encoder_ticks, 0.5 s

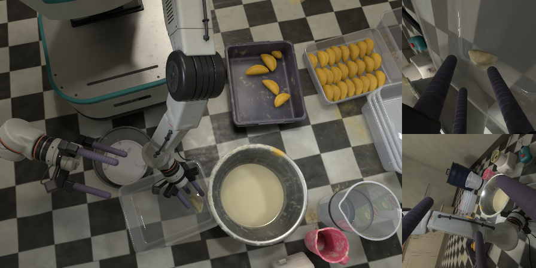R joints 62 67 84 126 107 -13 -19, 540 -50 456, 53 83 -17, 77 -56 -31, 116. L joints 79 -6 21 74 25 61 -134, 633 114 81, 63 27 -73, -67 -28 -69, 60. Torso joints 264. Camera 704 123 1193, -25 8 -96, 28 96 0
2756,2806,3005,3480,3261,1906,1834,116,2942,1985,2289,2891,2335,2747,527,60,264

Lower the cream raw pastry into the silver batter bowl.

2755,2806,3006,3480,3259,1906,1836,116,2930,1986,2287,2873,2333,2736,529,60,264
